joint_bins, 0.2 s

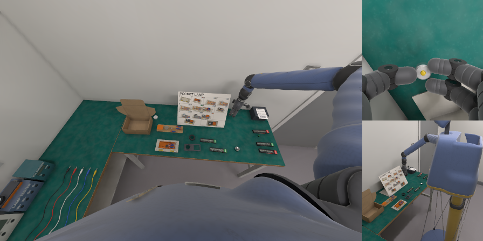R joints 83 53 -120 80 -53 1 -23, 771 -540 62, 3 1 -100, -79 62 -2, 12, tips 0 -19 159, 15 16 160, -15 15 160. Torso joints 890. Base. Head -5 55. Camera 131 -15 934, 57 -5 -82, -9 -100 0

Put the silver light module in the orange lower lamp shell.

143 145 131 152 129 118 137 0 128 128 128 128 128 128 128 128 128 128 128 128 128 128 128
